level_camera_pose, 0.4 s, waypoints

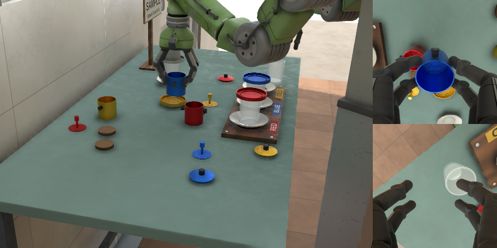R 366 434 1639, 0 100 0, -74 0 -68, 65, tips 19 -41 147, 18 41 147, -18 41 147, -18 -40 147. L -19 423 1225, -1 100 0, -99 -1 17, 39, tips 18 27 146, 18 -28 146, -18 -28 146, -18 28 146. Base. Camera 557, 1 42 91, 100 -2 0
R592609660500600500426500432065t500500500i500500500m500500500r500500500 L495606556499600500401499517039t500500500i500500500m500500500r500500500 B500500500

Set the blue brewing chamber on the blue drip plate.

R592609660500600500426500432066 L529598572500600500402500521024t500494499i500509498m500509498r500491498
